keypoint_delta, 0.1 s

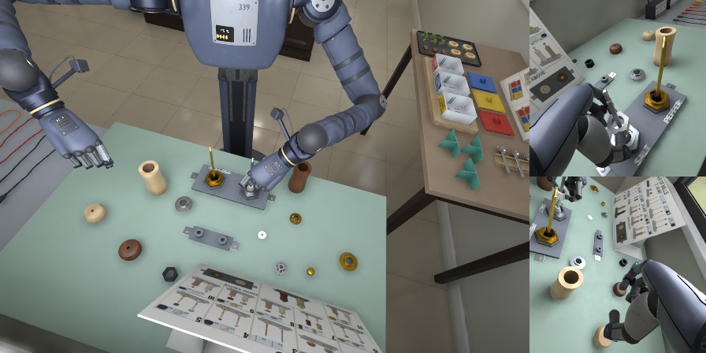R -348 519 371, 0 100 0, 78 0 -63, 21, tips 17 22 106, 17 72 108, 6 43 74, -10 40 66, -22 39 59. L 15 622 409, -29 91 29, 70 -1 72, 16, tips 16 -25 107, 17 -67 108, 6 -45 62, -10 -43 56, -22 -42 51. Base. Camera 711, 7 83 55, 100 -9 0

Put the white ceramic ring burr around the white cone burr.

R500500500t500500500m500500500r500500500l501500499 L500527500489501489510501510t500494497i501509496m500500500r500500500l500500500 B500500500
